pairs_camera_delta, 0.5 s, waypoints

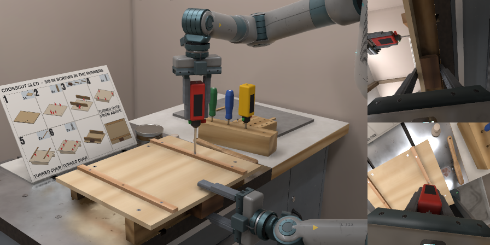R 35 -25 1368, -1 95 31, 97 -7 24, 42. L 51 195 1231, -74 -22 64, -1 95 32, 70. Base. Camera 624, 1 -95 -32

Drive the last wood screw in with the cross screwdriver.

R: position x=+1 y=-21 z=-6 rotation rx=+0.0 ry=+0.1 rz=-0.1 grip=-10 | L: position x=+0 y=+0 z=+0 rotation rx=+0.1 ry=+0.0 rz=+0.0
